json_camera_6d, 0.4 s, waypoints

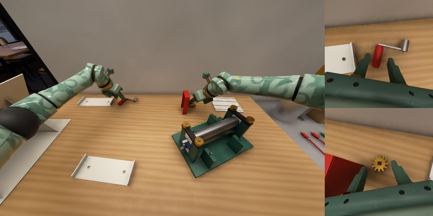R 191 -44 632, -24 26 93, 90 -30 32, 58. L -260 -64 659, 16 41 90, 94 23 -27, 42. Base. Head 1 42. Camera 448, 0 -74 -67
{"right": {"position": [0.191, -0.044, 0.632], "rotation": [-0.360, -0.919, 0.162, 0.901, -0.297, 0.317], "gripper": 0.058}, "left": {"position": [-0.260, -0.064, 0.659], "rotation": [0.316, -0.882, 0.349, 0.936, 0.228, -0.269], "gripper": 0.042}, "base": [0.000, 0.000, 0.000], "head": [0.012, 0.737]}

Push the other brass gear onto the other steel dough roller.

{"right": {"position": [0.184, -0.030, 0.673], "rotation": [-0.358, -0.919, 0.167, 0.905, -0.297, 0.306], "gripper": 0.058}, "left": {"position": [-0.260, -0.064, 0.659], "rotation": [0.316, -0.882, 0.349, 0.936, 0.228, -0.269], "gripper": 0.042}, "base": [0.000, 0.000, 0.000], "head": [0.011, 0.737]}
